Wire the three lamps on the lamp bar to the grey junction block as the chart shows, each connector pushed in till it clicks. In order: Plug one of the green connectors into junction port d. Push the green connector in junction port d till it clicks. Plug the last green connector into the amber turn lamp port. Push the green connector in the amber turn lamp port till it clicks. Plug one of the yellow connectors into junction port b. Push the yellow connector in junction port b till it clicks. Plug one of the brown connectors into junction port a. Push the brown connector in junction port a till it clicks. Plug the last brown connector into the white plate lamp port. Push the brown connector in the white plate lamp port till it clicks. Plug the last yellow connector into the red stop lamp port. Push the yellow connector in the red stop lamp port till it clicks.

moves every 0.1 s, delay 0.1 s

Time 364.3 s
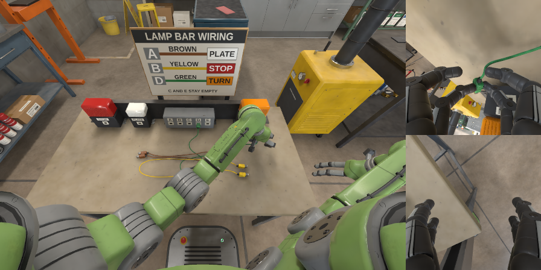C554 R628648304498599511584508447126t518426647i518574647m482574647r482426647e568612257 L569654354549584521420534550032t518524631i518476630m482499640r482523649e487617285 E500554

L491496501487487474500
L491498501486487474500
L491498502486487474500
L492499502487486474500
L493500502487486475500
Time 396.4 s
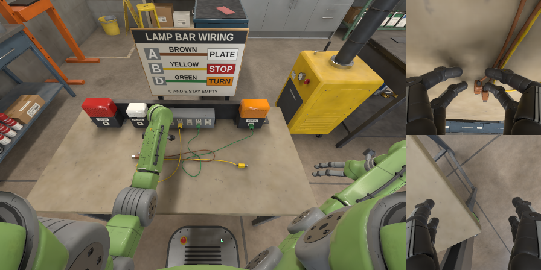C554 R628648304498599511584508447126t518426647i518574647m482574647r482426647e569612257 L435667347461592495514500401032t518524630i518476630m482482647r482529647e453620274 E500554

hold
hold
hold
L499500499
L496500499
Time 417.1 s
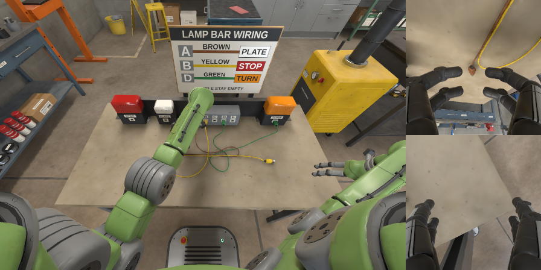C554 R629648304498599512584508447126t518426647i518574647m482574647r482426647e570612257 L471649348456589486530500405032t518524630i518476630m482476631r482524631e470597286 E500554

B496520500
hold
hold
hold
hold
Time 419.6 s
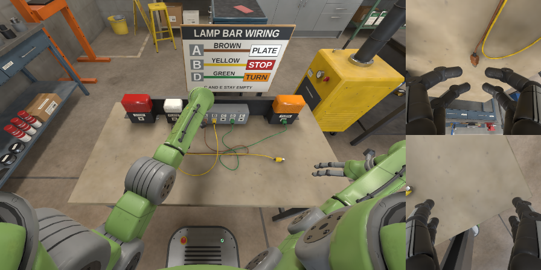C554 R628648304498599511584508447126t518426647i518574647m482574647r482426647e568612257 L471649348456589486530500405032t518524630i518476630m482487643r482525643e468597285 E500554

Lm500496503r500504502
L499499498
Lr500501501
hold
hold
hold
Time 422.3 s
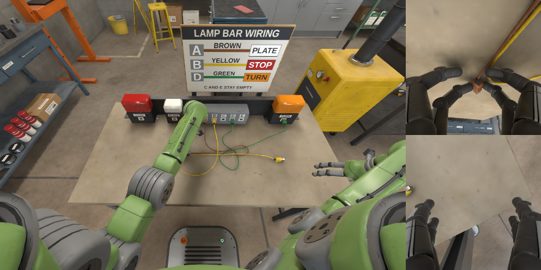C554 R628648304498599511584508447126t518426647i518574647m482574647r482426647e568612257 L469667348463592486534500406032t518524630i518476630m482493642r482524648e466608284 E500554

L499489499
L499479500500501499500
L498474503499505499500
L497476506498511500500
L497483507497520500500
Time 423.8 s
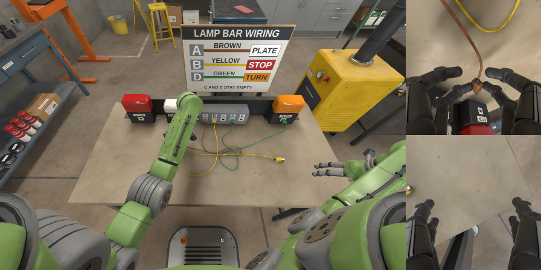C554 R628648304498599511584508447126t518426647i518574647m482574647r482426647e568612257 L466655358465593511429481432032t518524630i518476630m482493642r482524648e464614281 E500554

L496498508494532499500
L496499508494532499500
L496500508495531499500
L496502511496526499500
L496505514497520500500
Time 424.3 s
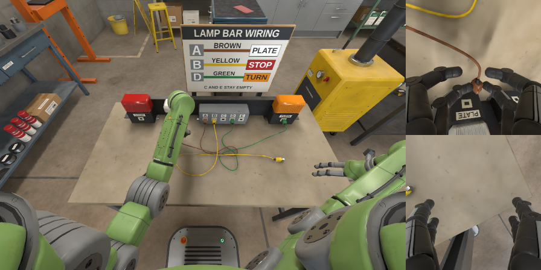C554 R628648304498599511584508447126t518426647i518574647m482574647r482426647e568612257 L465654364475595519404478483032t518524630i518476630m482493642r482524648e461618281 E500554

L497510516498512500500
L499512514
L500508508
hold
L499499499
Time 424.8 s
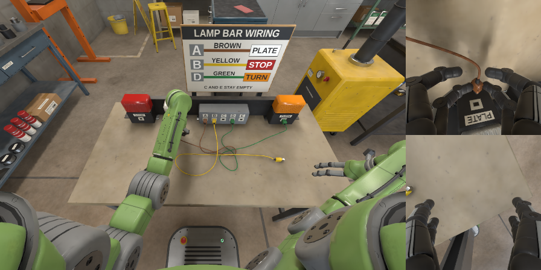C554 R628648304498599511584508447126t518426647i518574647m482574647r482426647e568612257 L464659370478596519402478498032t518524630i518476630m482493642r482524648e461619286 E500554

hold
hold
hold
L499501499506503499500
L499502499512506499500
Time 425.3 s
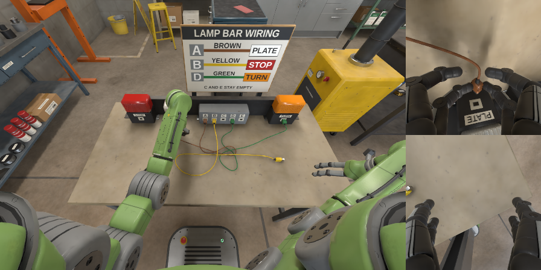C554 R628648304498599511584508447126t518426647i518574647m482574647r482426647e568612257 L464659370478596520402478498032t518524630i518476630m482493642r482524648e461619286 E500554

L498502497514508499500
L498500498514508499500
L498501499509505499500e495515484
hold
hold
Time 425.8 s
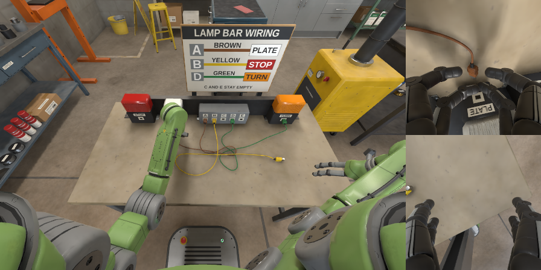C554 R628647304498599511584508447126t518426647i518574647m482574647r482426647e569611258 L464659371484590541402480505032t518524630i518476630m482503637r482514646e458627274 E500554

hold
hold
L499499495
L499499492
L499499489
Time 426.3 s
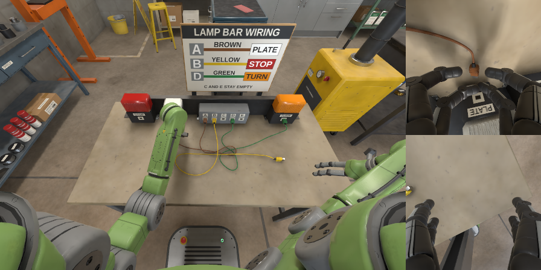C554 R628647304498599511584508447126t518426647i518574647m482574647r482426647e569611257 L464659370484590541402480505032t518524630i518476630m482503637r482514646e458628274 E500554

L499499487500501500500
L498499484497508499500
L496499482494516498500
L494499482493521497500
L494502484492523496500
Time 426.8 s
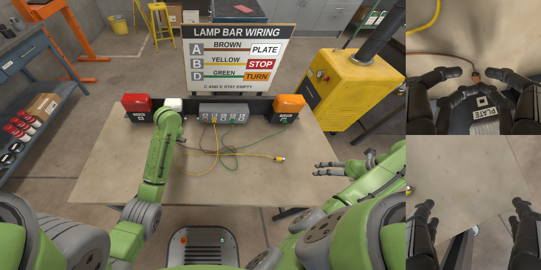C554 R628647304498599511584508447126t518426647i518574647m482574647r482426647e568611257 L464658362491592539404482521032t518524630i518476630m482504637r482514646e456629268 E500554

L496511489494515497500
L498519494
L499517497
L499511499
L499507499
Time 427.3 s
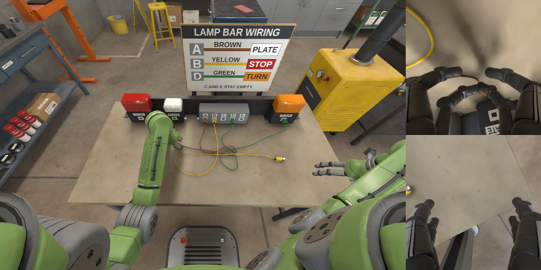C554 R628647304498599511584508447126t518426647i518574647m482574647r482426647e569611257 L463665358501594533409487539032t518524630i518476630m482504637r482514646e453630265 E500554

L500505499
L500503499
hold
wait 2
Lm500485508r500511501
hold
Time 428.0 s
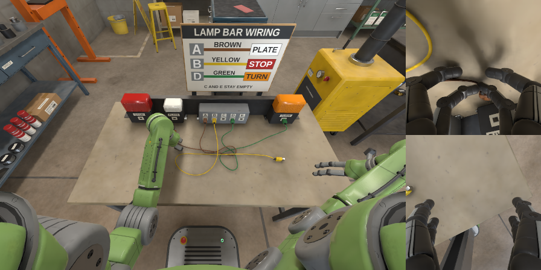C554 R628647304498599511584508447126t518426647i518574647m482574647r482426647e569611257 L463667358501594533409487539032t518524630i518476630m482504637r482514646e453631265 E500554

Lm500484507r500511501
Lm500488504r500509500
L499499500
Lm500493503
Lm500490503
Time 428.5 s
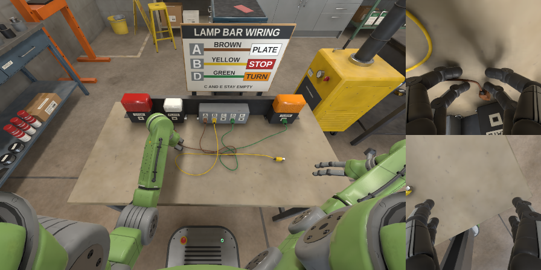C554 R628647304498599511584508447126t518426647i518574647m482574647r482426647e569611257 L463667359501594533409487538032t518524630i518476630m482486645r482528647e453631265 E500554

Lm500488504
Lm500487504
Lm500487503
Lm500488503
Lm500490502
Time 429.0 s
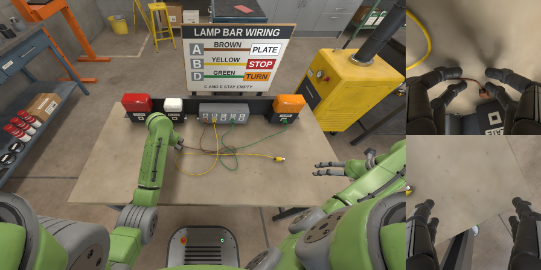C554 R628647304498599511584508447126t518426647i518574647m482574647r482426647e569611257 L463666359501594534409487538032t518524630i518476630m482481647r482530647e453631265 E500554

L500501498t500509502m500480497r500512496
L500492499500501501500t500503500m500485488r500506488
L500482499501501500500t500499500m500491484r500500485
L498477498503501495500m500501487r500494488
L496479496506501490500m500507493r500491494
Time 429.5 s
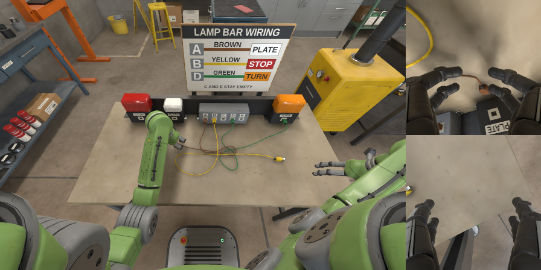C554 R628647304498599511584508447126t518426647i518574647m482574647r482426647e569611257 L463663359501594534409487539036t518528631i518476630m482468637r482534637e453630265 E500554

L495481495508501487500m500503498r500497498
L495483495508500487500t500499500m500504499r500495499
L496489497505500491500t500507503i500504499m500503499r500496499
Lt500499500i500501500m500504500r500497500
hold
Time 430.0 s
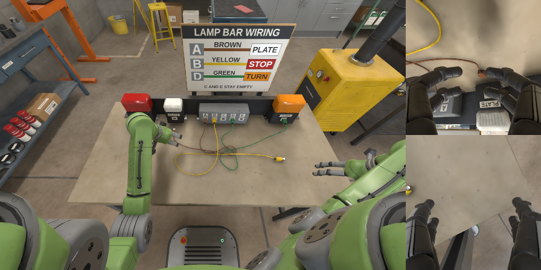C554 R628647304498599511584508447126t518426647i518574647m482574647r482426647e569611258 L461654357519588545408500539033t518526631i518476630m482474630r482525630e451630259 E500554

hold
hold
hold
Lm500507503r500493503
hold
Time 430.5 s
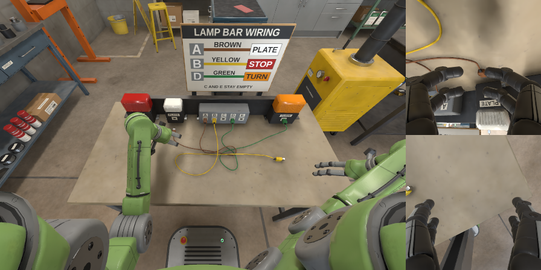C554 R628647304498599511584508447126t518426647i518574647m482574647r482426647e569611257 L461654357519587545408500539031t518524631i518477630m482476631r482524631e451630259 E500554

Lm500507503r500493503
Li500499500m500507502r500496503
Lm500507502r500498503
Lm500507502r500501504
Lm500507502r500502504
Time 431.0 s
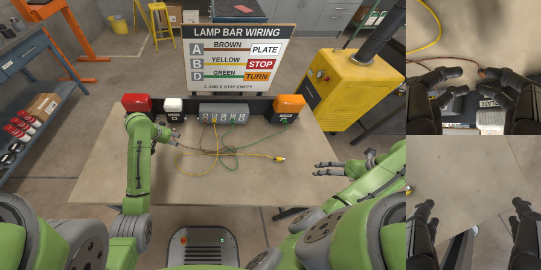C554 R628647304498599511584508447126t518426647i518574647m482574647r482426647e569611257 L461654357519587545408500539031t518524631i518476630m482487635r482517636e451630259 E500554

Lm500504503r500503504
Lm500501503r500504504
Lm500498504r500505504
Lm500496504r500505503
Lm500496504r500505503
L500500500500499500500m500496504r500505503
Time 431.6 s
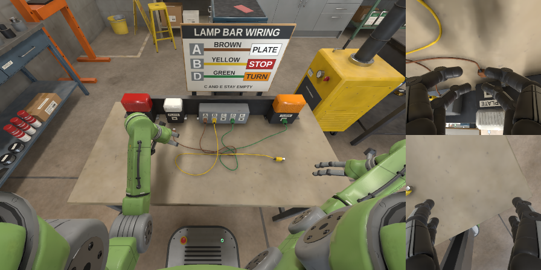C554 R628647304498599511584508447126t518426647i518574647m482574647r482426647e569611257 L461654357519587545408500539031t518524631i518476630m482489642r482524643e451630259 E500554

L501502505498494501500m500495504r500505503
L502505510495488501500m500496503
L503507513494484501500m500497502
L503507514494484501500
L502506514494484501500
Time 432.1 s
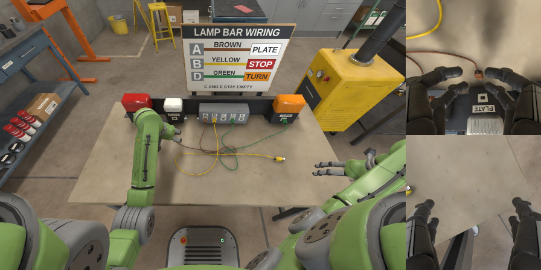C554 R628647304498599511584508447126t518426647i518574647m482574647r482426647e569611257 L462656362510591541402501522031t518524631i518476630m482483646r482530647e452629264 E500554

L502506514494484501500
L503507514494484501500
L502507512494485501500
L501511507496491501500
L500514502
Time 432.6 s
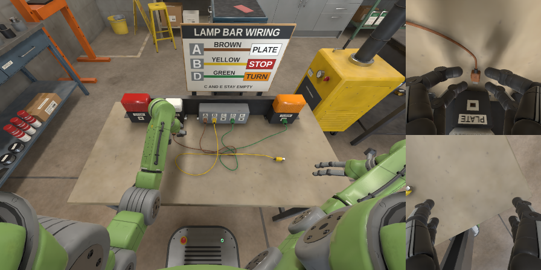C554 R628647304498599511584508447126t518426647i518574647m482574647r482426647e569611257 L463660369498595531400500494031t518524631i518476630m482482647r482530647e455624276 E500554

L498513499
L497510498
L498506499
hold
hold
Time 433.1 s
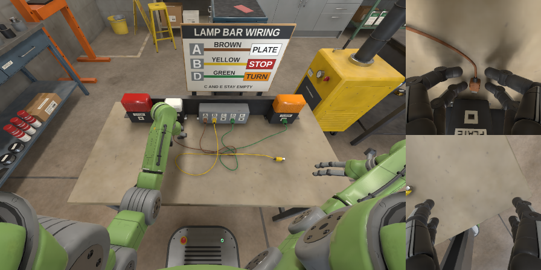C554 R628647304498599511584508447126t518426647i518574647m482574647r482426647e569611257 L463666370498595531400500493031t518524631i518476630m482482647r482530647e455626276 E500554

hold
Lm500509500r500492500
L499499499500499500500m500516494r500489500
Lm500516494r500489500
Lm500516493r500488499
Lm500515492r500486497
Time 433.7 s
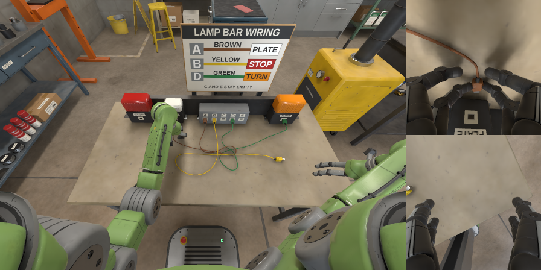C554 R628647304498599511584508447126t518426647i518574647m482574647r482426647e569611257 L463666370497595531400500492031t518524631i518476630m482493644r482524648e455626276 E500554

Lm500515492
Lm500515492
hold
Lm500513493
hold
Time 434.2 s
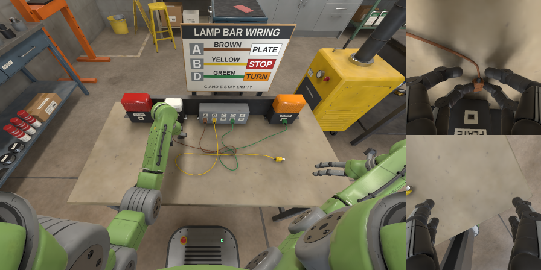C554 R628647304498599511584508447126t518426647i518574647m482574647r482426647e569611257 L463666370497595531400500493032t518524631i518476630m482496642r482525649e455626276 E500554

hold
L499489499
L500479498
L501471496498501504500
L503472493495502510500
L506482494492502516500
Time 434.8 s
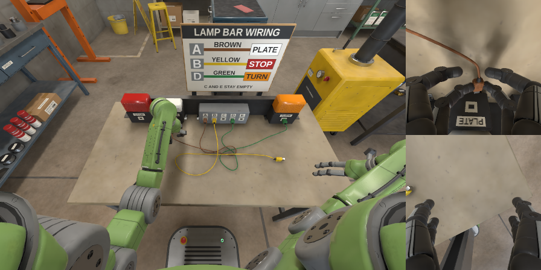C554 R628647304498599511584508447126t518426647i518574647m482574647r482426647e569611257 L463659369496595530400498493031t518524631i518476630m482496642r482525649e455623277 E500554

L507496497490502518500
L504505504493501512500
L501510510
L499508507500500501500
hold
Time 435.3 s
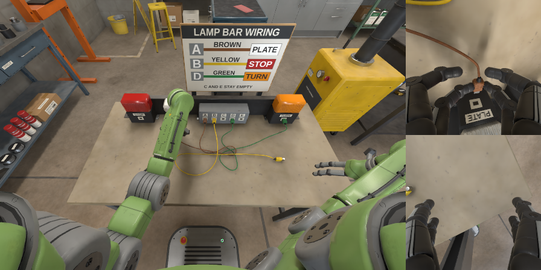C554 R628647304498599511584508447126t518426647i518574647m482574647r482426647e568611257 L465657369475595519403475497032t518524631i518476630m482496642r482525649e461618285 E500554

hold
hold
hold
hold
L499500500
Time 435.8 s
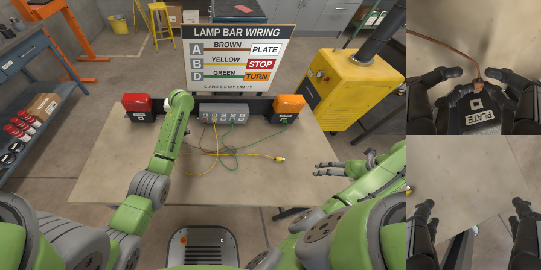C554 R628647304498599511584508447126t518426647i518574647m482574647r482426647e568611257 L465658370475595519403475497032t518524631i518476630m482496642r482525649e461618286 E500554

hold
L499500499
hold
hold
L500498505504500500500
L500497512508500500500
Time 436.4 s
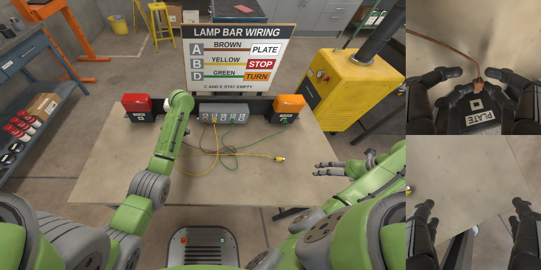C554 R628647304498599511584508447126t518426647i518574647m482574647r482426647e568611257 L465658370475595520403475497032t518524631i518476630m482496642r482525649e461618286 E500554

L500496514510500499500
L500496513510499499500
L499499510507499500500
L498501507503500500500
L498502505
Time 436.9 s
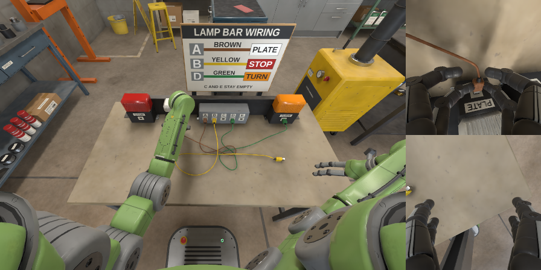C554 R628647304498599511584508447126t518426647i518574647m482574647r482426647e569611257 L465657378475591533403476493032t518524631i518476630m482496642r482525649e461620285 E500554

L498502504
L498501503
L499500503
L499500503
L499500503
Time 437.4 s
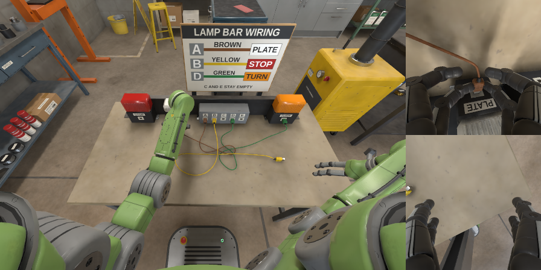C554 R628647304498599511584508447126t518426647i518574647m482574647r482426647e569611257 L465658380475591533403476493032t518524631i518476630m482496642r482525649e462620287 E500554

L499500504
L500500504
L500500503
hold
L499499501
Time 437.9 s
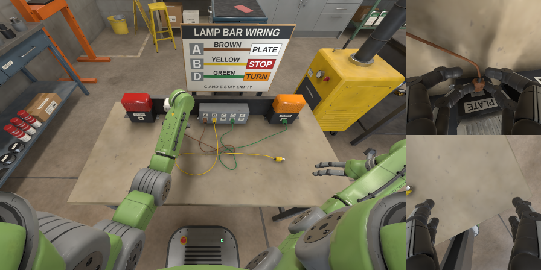C554 R628647304498599511584508447126t518426647i518574647m482574647r482426647e569611257 L465658382475591533403476493032t518524631i518476630m482496642r482525649e462619288 E500554

hold
Lm500491503r500502500
Lm500488503r500504500
Lm500488503r500505500
Lm500488502r500503500
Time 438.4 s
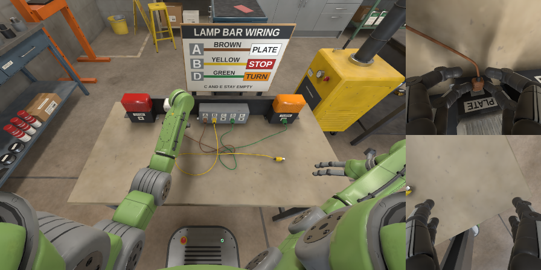C554 R628647304498599511584508447126t518426647i518574647m482574647r482426647e569611257 L465658382475591533403476493032t518524631i518476630m482489644r482527649e462619288 E500554

Lm500496502r500501499
Lm500500502
Lm500503501r500500499
Lm500503500r500500499
Lm500502500
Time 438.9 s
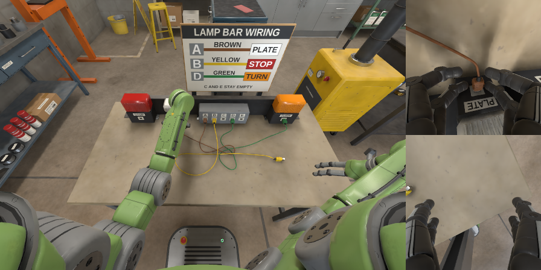C554 R628647304498599511584508447126t518426647i518574647m482574647r482426647e568611257 L465658382475591533403477493031t518524631i518476630m482484646r482529648e462619288 E500554

hold
hold
L498501487499503500500e497508489
L496502476499506500500e494513479
L496502481499505500500e495509483
L498500492e498502494
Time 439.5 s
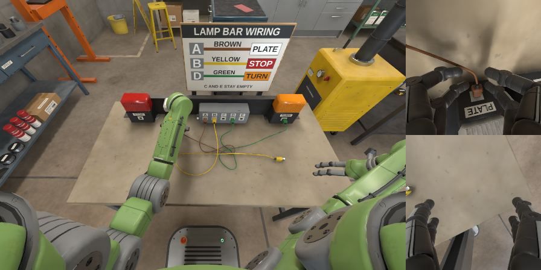C554 R628647304498599511584508447126t518426647i518574647m482574647r482426647e568611257 L464659376477591533403476498031t518524631i518476630m482485646r482529647e460622284 E500554

Le500500500
hold
hold
hold
hold
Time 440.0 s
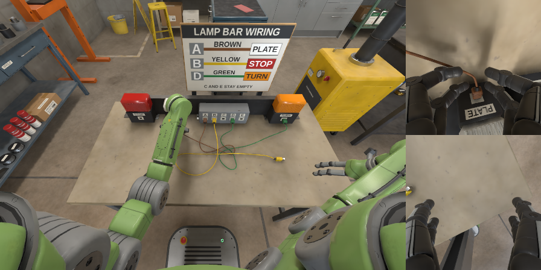C554 R628647304498599511584508447126t518426647i518574647m482574647r482426647e568611257 L464659375477592533403476499031t518524631i518476630m482485646r482529647e460622282 E500554

hold
L499499499
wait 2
Lm500516493r500491501
Lr500483496
Lm500516493r500483495
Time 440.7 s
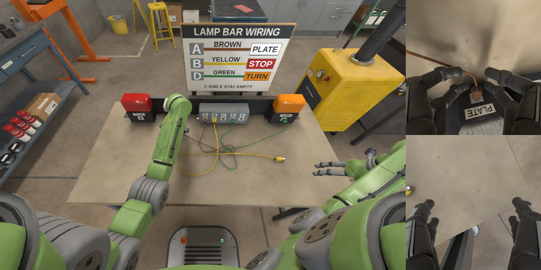C554 R628647304498599511584508447126t518426647i518574647m482574647r482426647e569611257 L464659375477592533403476499031t518524631i518476630m482488646r482528647e460622282 E500554

Lm500515491r500484494
Lm500514491r500484493
Lm500514491
Lm500514491
hold
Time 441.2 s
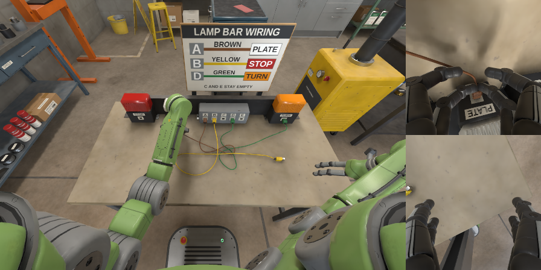C554 R628647304498599511584508447126t518426647i518574647m482574647r482426647e569611257 L464659375477592533403476499032t518524631i518476630m482500640r482515644e460622283 E500554

hold
L499500500
L499500503
L499500505
L499499506
L499499508
L499499509
